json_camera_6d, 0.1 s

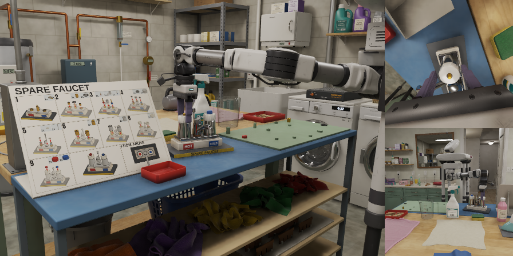R -28 -37 1228, -1 98 21, -43 -19 88, 58. Base. Camera 1208, 1 -98 -21
{"arm": {"position": [-0.028, -0.037, 1.228], "rotation": [-0.904, 0.080, -0.419, -0.427, -0.190, 0.884], "gripper": 0.058}, "base": [0.000, 0.000, 0.000]}

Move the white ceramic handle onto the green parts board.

{"arm": {"position": [-0.028, -0.037, 1.228], "rotation": [-0.904, 0.080, -0.419, -0.427, -0.190, 0.884], "gripper": 0.039}, "base": [0.000, 0.000, 0.000]}
